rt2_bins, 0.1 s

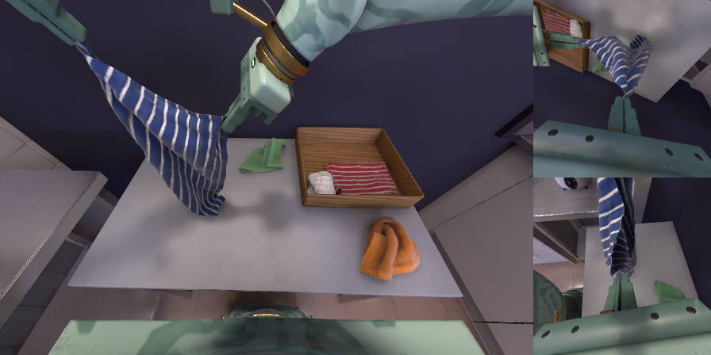R 420 66 1150, 5 63 -77, 99 7 13, 2. L 423 237 1280, 39 -19 -90, -7 97 -23, 1. Base. Head 0 52. Camera 153 0 1337, 62 0 -79, 0 -100 0

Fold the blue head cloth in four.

0 126 127 132 126 128 126 242 126 132 127 121 130 139 255 128 128 128 128 128
